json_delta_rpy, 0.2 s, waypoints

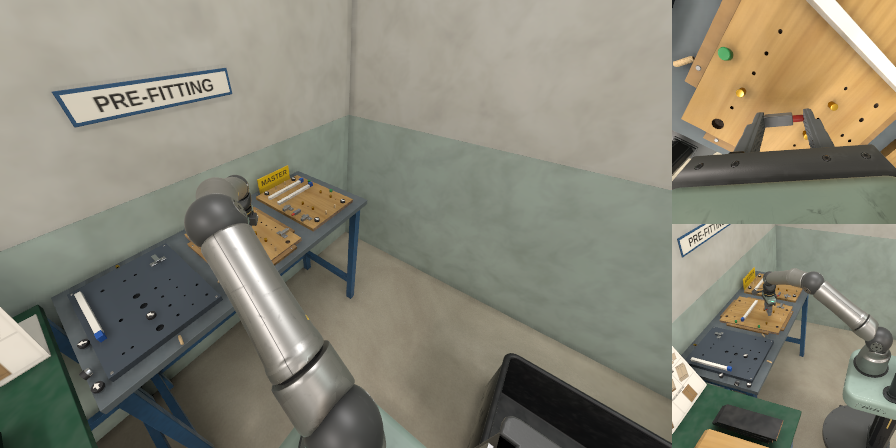R 666 -244 46, 9 0 -100, 67 -74 6, 49. Base. Camera -14 84 674, 49 -60 -63, -78 -63 0

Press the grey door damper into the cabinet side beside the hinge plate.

{"arm": {"position": {"x": 8.1, "y": -48.5, "z": -2.0}, "rotation": {"roll": 1.8, "pitch": -1.7, "yaw": -15.0}, "grip": 0.35}}
